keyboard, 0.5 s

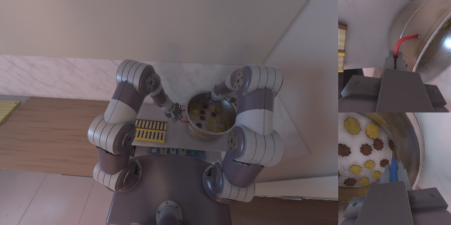R 290 635 512, 13 91 40, 22 -42 88, 18. L 70 666 404, 49 87 7, 86 -50 10, 9. Base. Camera 1613, 0 84 55, 100 0 0

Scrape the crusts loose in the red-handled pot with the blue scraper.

R> d6 f15 w11 e2 x18 L> x9
